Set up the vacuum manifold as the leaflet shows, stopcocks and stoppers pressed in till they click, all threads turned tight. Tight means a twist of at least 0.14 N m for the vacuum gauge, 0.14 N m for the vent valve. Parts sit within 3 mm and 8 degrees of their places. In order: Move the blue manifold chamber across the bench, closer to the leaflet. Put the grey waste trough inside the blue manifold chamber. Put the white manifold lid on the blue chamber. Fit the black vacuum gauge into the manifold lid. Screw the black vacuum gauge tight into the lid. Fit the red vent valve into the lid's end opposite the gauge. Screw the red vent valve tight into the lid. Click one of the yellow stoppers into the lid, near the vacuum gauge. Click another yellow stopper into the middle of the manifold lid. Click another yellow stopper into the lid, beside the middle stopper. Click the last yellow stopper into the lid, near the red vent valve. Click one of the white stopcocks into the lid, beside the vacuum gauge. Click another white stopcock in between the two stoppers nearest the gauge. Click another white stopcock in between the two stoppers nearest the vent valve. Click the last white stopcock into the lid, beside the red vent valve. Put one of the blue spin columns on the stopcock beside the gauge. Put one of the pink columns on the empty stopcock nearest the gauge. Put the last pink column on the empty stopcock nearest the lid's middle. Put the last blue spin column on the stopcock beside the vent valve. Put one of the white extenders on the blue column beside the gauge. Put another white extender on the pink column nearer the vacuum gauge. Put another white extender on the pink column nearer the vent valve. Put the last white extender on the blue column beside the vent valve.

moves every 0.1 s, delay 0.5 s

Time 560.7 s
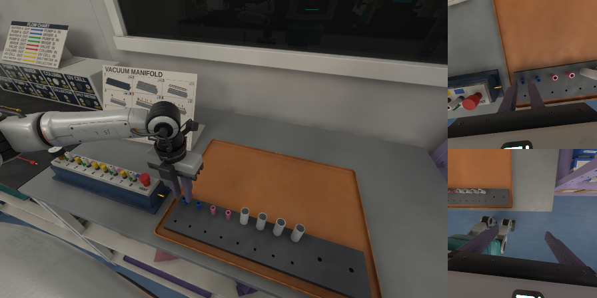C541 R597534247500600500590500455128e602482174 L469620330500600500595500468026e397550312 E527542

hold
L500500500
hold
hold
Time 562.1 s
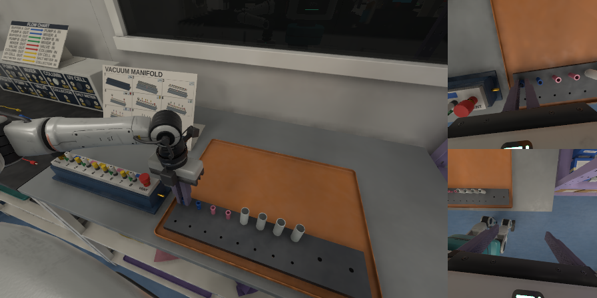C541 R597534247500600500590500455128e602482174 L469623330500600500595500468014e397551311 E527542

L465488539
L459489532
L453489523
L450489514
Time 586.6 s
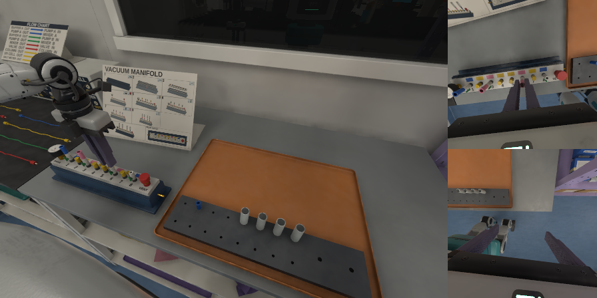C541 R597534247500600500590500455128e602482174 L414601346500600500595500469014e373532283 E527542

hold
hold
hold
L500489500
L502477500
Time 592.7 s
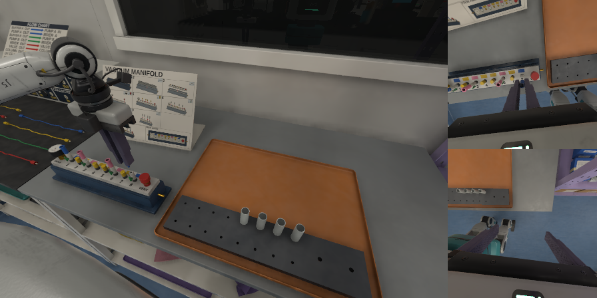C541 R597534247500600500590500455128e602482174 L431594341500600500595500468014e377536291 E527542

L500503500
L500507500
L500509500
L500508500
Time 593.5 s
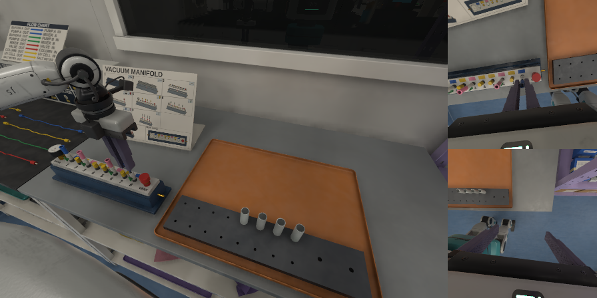C541 R597534247500600500590500455128e602482174 L431598341500600500595500468014e376536290 E527542

hold
L500502500
L500505500
L500506500
L500505500
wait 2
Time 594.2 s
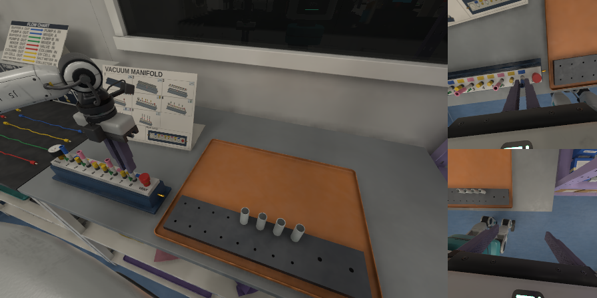C541 R597534247500600500590500455128e602482174 L431600341500600500595500468014e376536290 E527542

hold
L500501500
L500500500500500500510
L500500500500500500508
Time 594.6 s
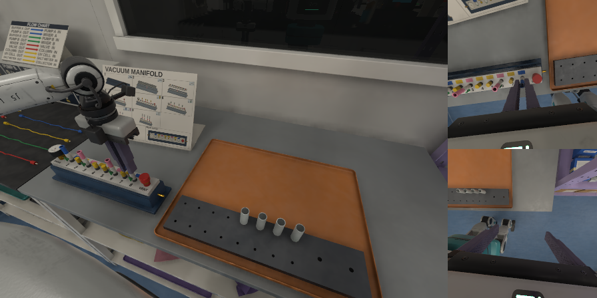C541 R597534247500600500590500455128e602482174 L431601341500600500595500468014e376536290 E527542

hold
hold
hold
hold
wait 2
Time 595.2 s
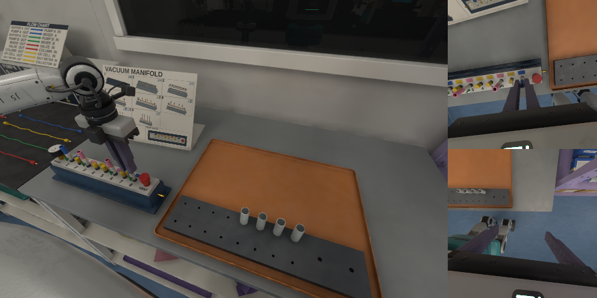C541 R597534247500600500590500455128e602482174 L431601341500600500595500468023e376536290 E527542

L500489500
L501478500
L510470497
L521469493500500500511
L534480489
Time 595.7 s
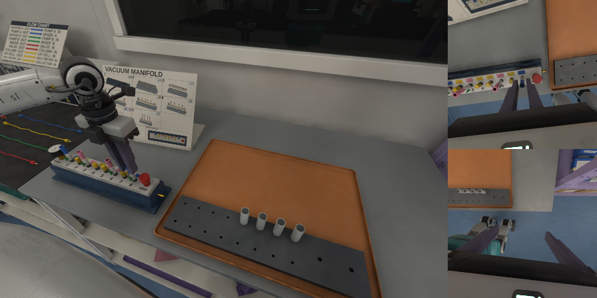C541 R597534247500600500590500455128e602482174 L431601341500600500595500468022e376536290 E527542

L545495486e520509529
L550506484
L550509484
L550511483
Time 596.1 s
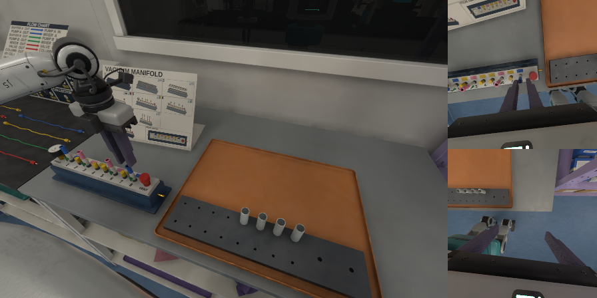C541 R597534247500600500590500455128e602482174 L434591340500600500595500468022e377536291 E527542

L550511484
L550510484
L550510484e540505525
L550510484e542499523
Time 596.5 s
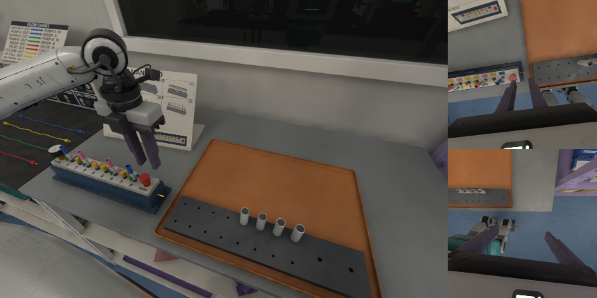C541 R597534247500600500590500455128e602482174 L453590334500600500595500468033e385540302 E527542

L550510484e544500520
L549511484e545498517
L549511484e547499513
L546514485e545504509
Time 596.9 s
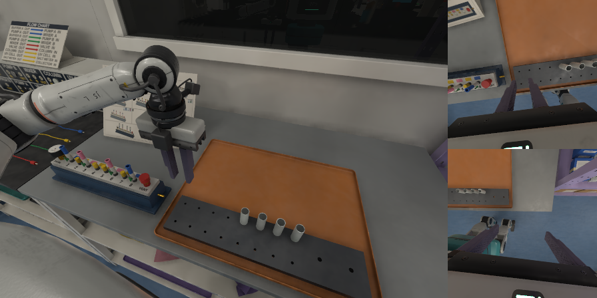C541 R597534247500600500590500455128e602482174 L475594327499600500595501468033e402547316 E527542

L541517487
L528518491
L516516495
L506511498
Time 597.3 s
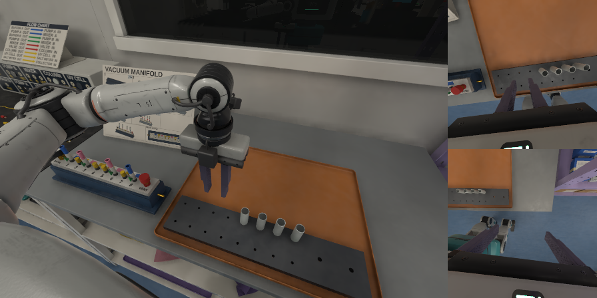C541 R597534247500600500590500455128e602482174 L497599320499600500595501468033e421546325 E527542

L501505500
L500502500
hold
hold
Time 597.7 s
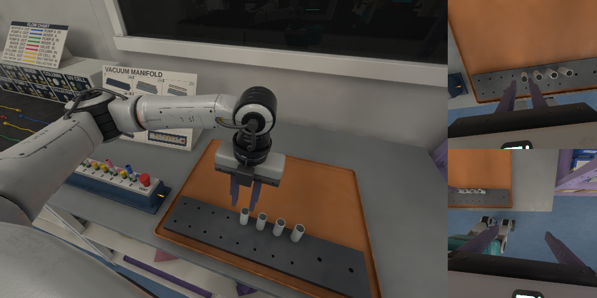C541 R597534247500600500590500455128e602482174 L512606315499600500595501468033e439549328 E527542

hold
L500508500
L500517501
L500523501
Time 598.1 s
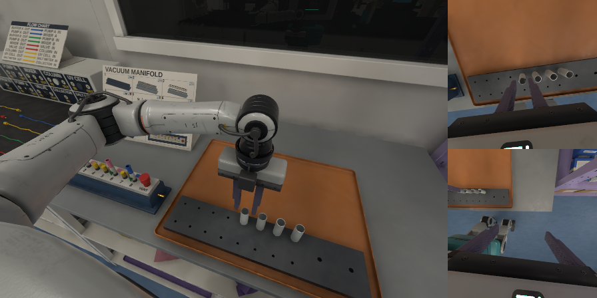C541 R597534247500600500590500455128e602482174 L513608315500600500595500468033e440551328 E527542

L500524500
L500521500
L500517500
L500510500
hold
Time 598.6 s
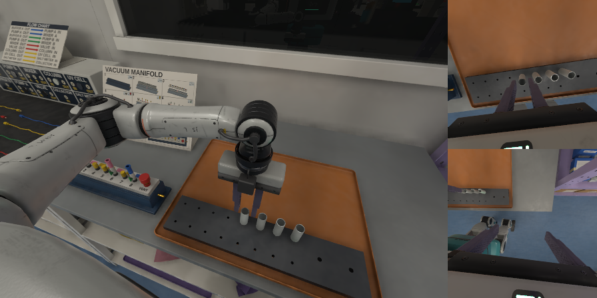C541 R597534247500600500590500455128e602482174 L513612315500600500595500468033e439552327 E527542

hold
L500499500500500500467
hold
hold
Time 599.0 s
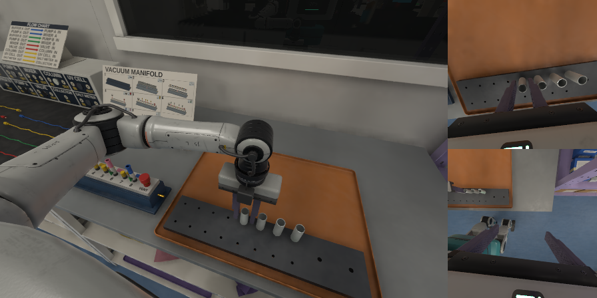C541 R597534247500600500590500455128e602482174 L513621316500600500595500468033e439557326 E527542

hold
hold
hold
hold
hold
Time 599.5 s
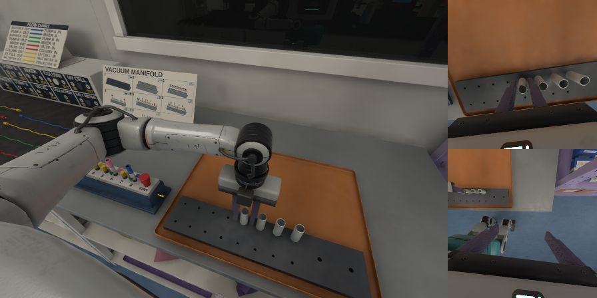C541 R597534247500600500590500455128e602482174 L513622315500600500595500468033e439557326 E527542

L500490500
L498478501
L488470507
L477469513
L466474519
L458481522
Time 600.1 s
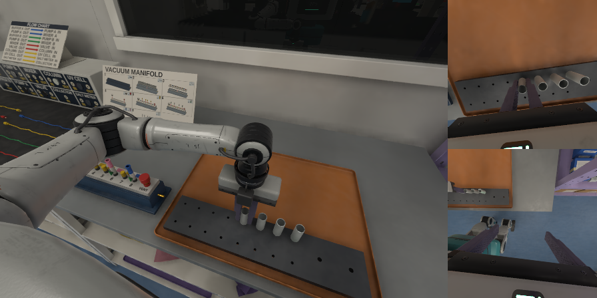C541 R597534247500600500590500455128e602482174 L513622315500600500595500468021e439557326 E527542

L455486524
L455489525
L455490525
L454490524
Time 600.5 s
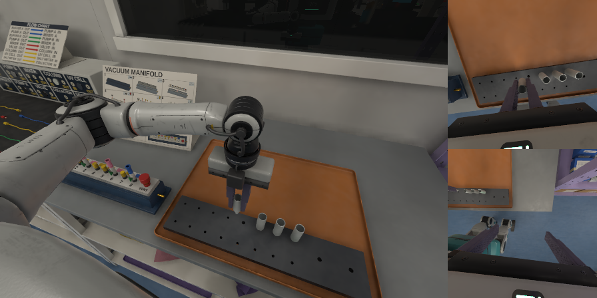C541 R597534247500600500590500455128e602482174 L506609319501600500595500468021e434552327 E527542

L454490525
L454490525
L455490525
L455490525
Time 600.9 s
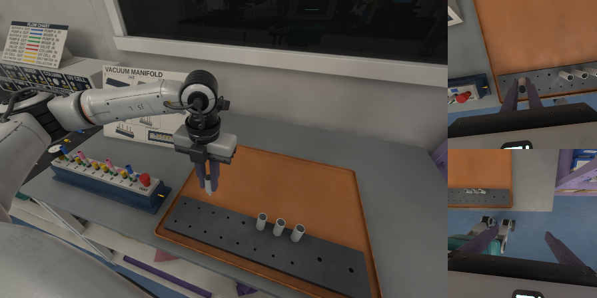C541 R597534247500600500590500455128e602482174 L487603329501600500595499468021e415547323 E527542

L454490525
L454490525
L455490525
L455490525
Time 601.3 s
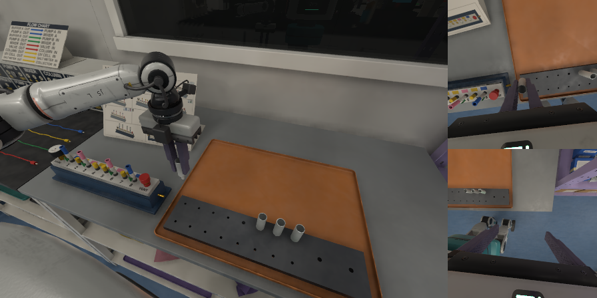C541 R597534247500600500590500455128e602482174 L466598340501600500595499468021e399543314 E527542

L454490525
L454490524
L454489523
L453489520
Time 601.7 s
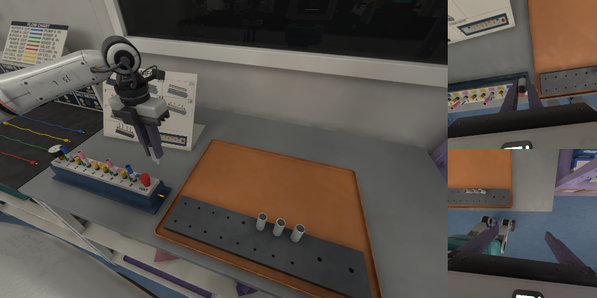C541 R597534247500600500590500455128e602482174 L446594351501600499595499468021e389540306 E527542

L451490514
L449490509
L449489502
L449489496
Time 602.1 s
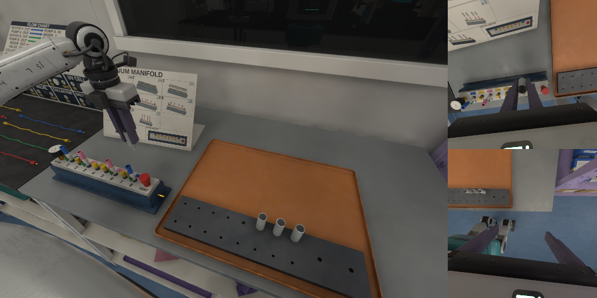C541 R597534247500600500590500455128e602482174 L426590361501600499595499468021e385539301 E527542

L449490492
L449492491
L451498492500499501500
L456504493
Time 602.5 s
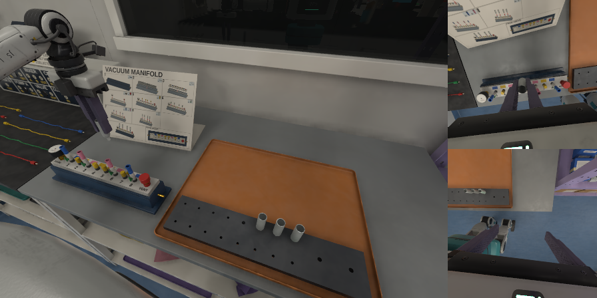C541 R597534247500600500590500455128e602482174 L405585366501600500595499468021e382537298 E527542

L470510495
L485514497
L494510499
hold
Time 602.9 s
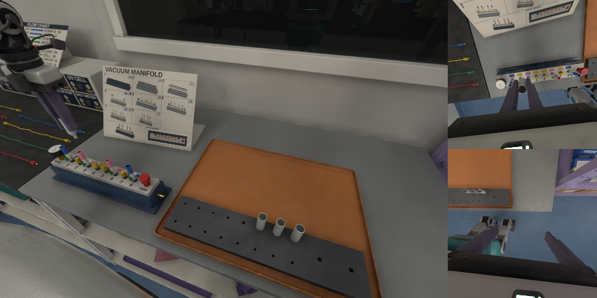C541 R597534247500600500590500455128e602482174 L383581363501600500595499468021e378536292 E527542

hold
L501503500
L501507500
L501508500
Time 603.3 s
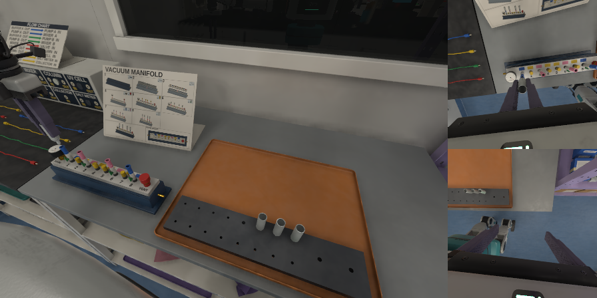C541 R597534247500600500590500455128e602482174 L371586360500600500595500469021e375535288 E527542

L500507500
L500504500
hold
L500500500
hold
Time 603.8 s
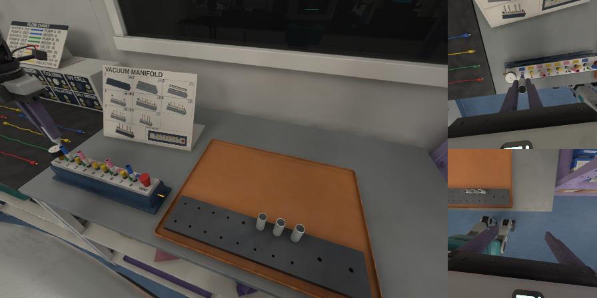C541 R597534247500600500590500455128e602482174 L371587361500600500595500469021e375535287 E527542

L500501500
L500503500
L500506500
L500508500
L500507500
L500504500
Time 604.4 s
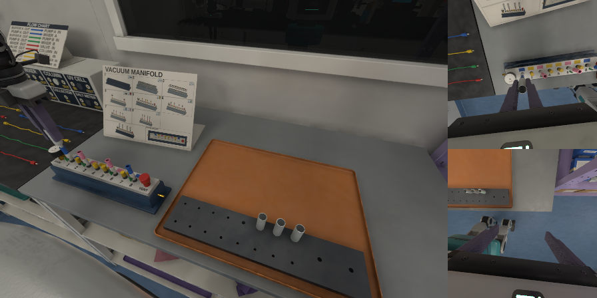C541 R597534247500600500590500455128e602482174 L372589361500600500595500469021e375535287 E527542

hold
hold
L500502500
L500500500500500500510
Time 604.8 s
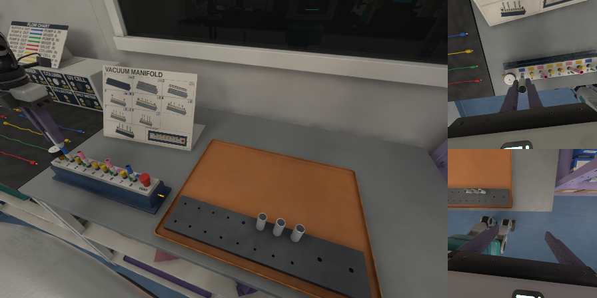C541 R597534247500600500590500455128e602482174 L372591361500600500595500469021e375535286 E527542

L500500500500500500508
hold
hold
hold
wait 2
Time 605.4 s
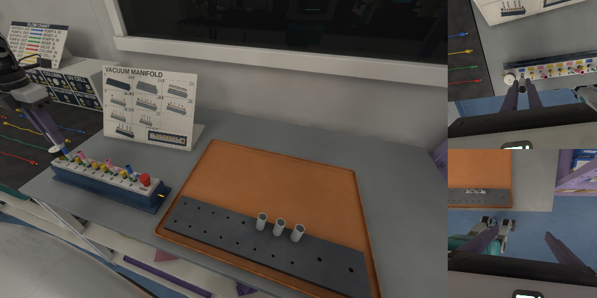C541 R597534247500600500590500455128e602482174 L371592360500600500595500469021e374535286 E527542

hold
L500489500
L500477500
L501464500
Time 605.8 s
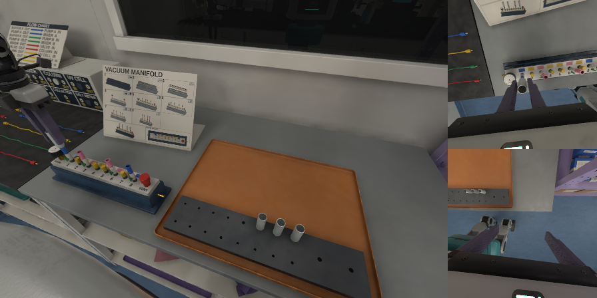C541 R597534247500600500590500455128e602482174 L372592360500600500595500469029e374535286 E527542

L505458498
L521467493
L538482487
L547496483
L550505483499500499504
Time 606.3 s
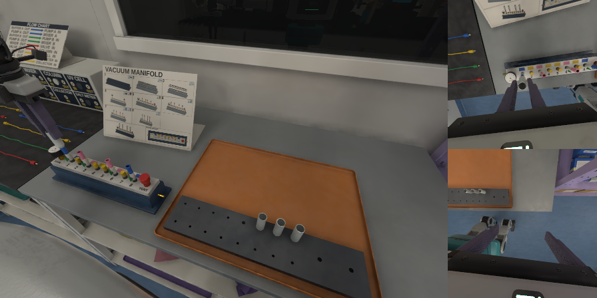C541 R597534247500600500590500455128e602482174 L372585360500600500595500469029e375535287 E527542

L551510483
L551512482
L551512483
L551512483
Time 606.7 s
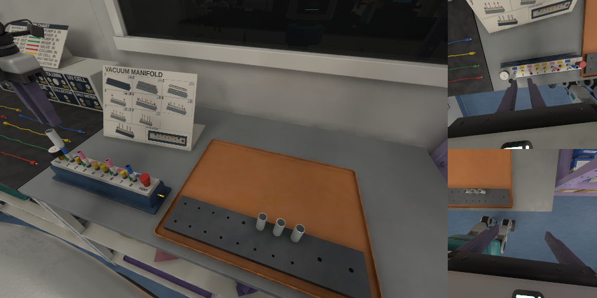C541 R597534247500600500590500455128e602482174 L383573357499600501595501469029e376534288 E527542

L551512483
L551511483
L551511483
L550511483
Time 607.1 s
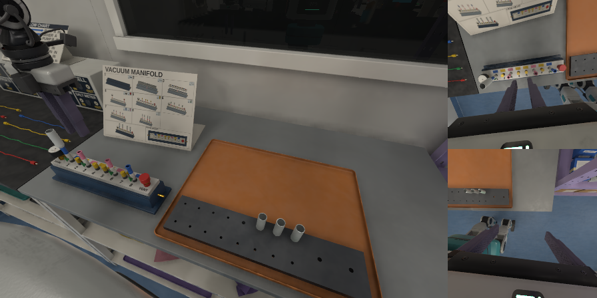C541 R597534247500600500590500455128e602482174 L405577350499600500595501469033e374534286 E527542

L550511483e516506524
L550510483e519506526
L550510483e522506527
L550511483
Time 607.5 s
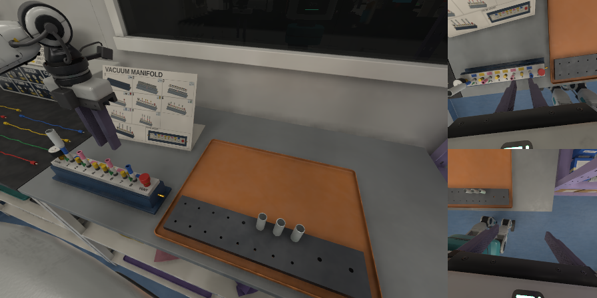C541 R597534247500600500590500455128e602482174 L427581343499600500595501469033e377535290 E527542

L550510484
L549511483
L549511483
L550510483
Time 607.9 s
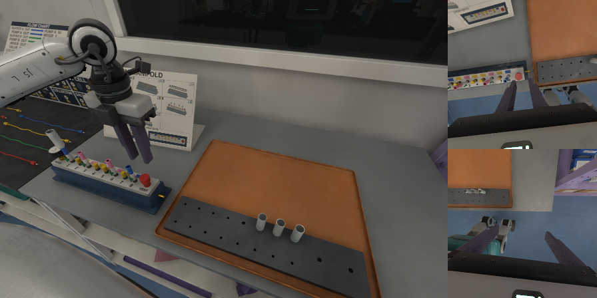C541 R597535247500600500590500455128e602482174 L448586336500600500595500469033e384538300 E527542

L550510484e545506523
L550510484500501499500e546497520
L549510484e546498516
L549510483e547502513
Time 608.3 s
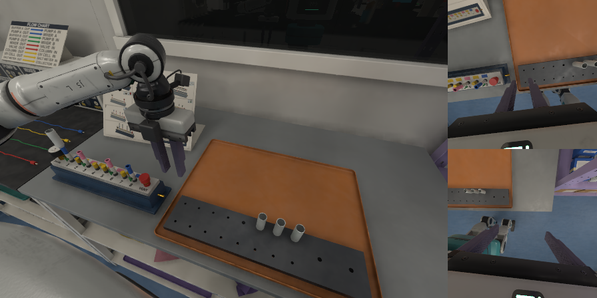C541 R597534247500600500590500455128e602482174 L470591329500600500595500469033e397542313 E527542

L549512483
L549513484
L546515485
L540518486
